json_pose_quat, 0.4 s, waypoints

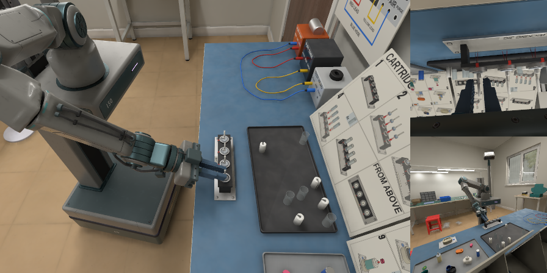R 554 -214 73, 87 17 -45, -20 98 0, 13. Base. Camera 617 -579 652, -18 63 -76, 97 22 -4
{"arm": {"position": [0.554, -0.214, 0.073], "rotation": [0.521, -0.085, 0.848, 0.050], "gripper": 0.013}, "base": [0.000, 0.000, 0.000]}

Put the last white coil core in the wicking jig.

{"arm": {"position": [0.562, -0.212, 0.074], "rotation": [0.478, 0.096, 0.872, -0.050], "gripper": 0.024}, "base": [0.000, 0.000, 0.001]}
